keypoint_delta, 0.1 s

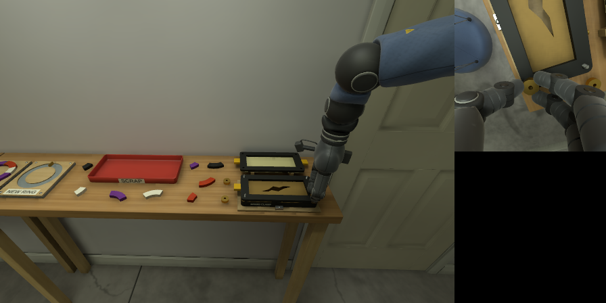R 257 465 454, 0 100 -1, 41 1 91, 11, tips 0 -20 176, 15 14 177, -15 13 178. Base. Head 2 35. Camera 1413, 0 58 82, 100 0 0

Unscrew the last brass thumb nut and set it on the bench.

R500499500505501510495501490t500500499i500501500m500501500 B500500500 E500500
